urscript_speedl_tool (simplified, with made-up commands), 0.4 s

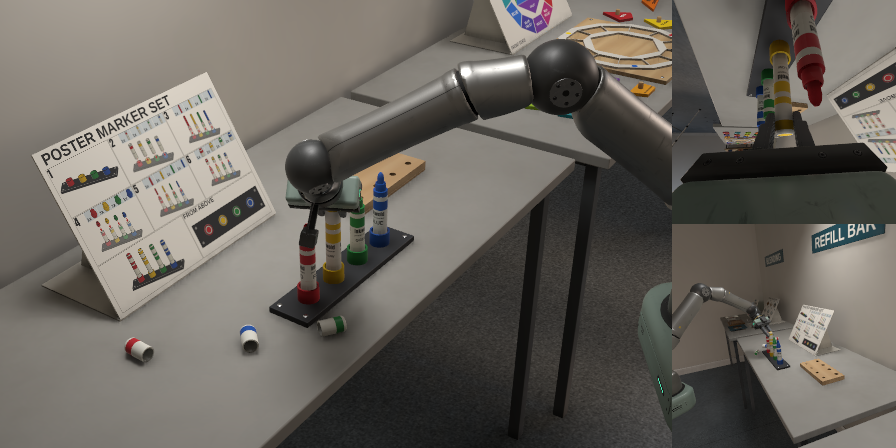R -17 780 1376, 11 71 70, -99 0 16, 25. Base. Camera 1712, -1 51 86, 100 1 0

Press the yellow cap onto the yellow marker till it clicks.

speedl(in_tool([0.007, 0.000, 0.008, 0.00, 0.00, 0.00]), a=5)
rq_move(154)
set_base([0.000, 0.000, 0.000])
